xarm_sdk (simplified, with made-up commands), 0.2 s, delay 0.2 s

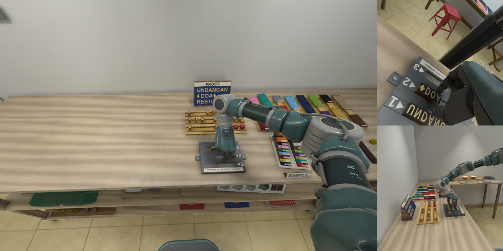R 457 -182 35, -3 -1 -100, -100 0 3, 9, tips 15 31 124, 15 64 125, 7 45 63, -10 42 57, -22 41 51. Base. Camera 130 -7 651, 62 -3 -78, -5 -100 0
arm.set_servo_cartesian([457.1, -181.9, 34.8, 178.5, -0.4, -90.0])
arm.set_gripper_position(77)
arm.move_thumb(14.6, 31.1, 123.7)
arm.move_index(15.4, 64.5, 124.9)
arm.move_middle(6.8, 45.0, 63.0)
arm.move_ring(-10.3, 42.2, 56.7)
arm.move_little(-21.6, 41.4, 51.4)
base.move(0.0, 0.0, 0.0)

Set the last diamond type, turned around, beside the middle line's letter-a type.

arm.set_servo_cartesian([461.0, -177.9, 59.8, 178.5, -0.4, -94.1])
arm.set_gripper_position(102)
arm.move_thumb(15.1, 27.3, 123.7)
arm.move_index(15.4, 65.1, 124.9)
arm.move_middle(6.8, 41.8, 69.1)
arm.move_ring(-10.3, 41.6, 60.2)
arm.move_little(-21.2, 39.9, 56.6)
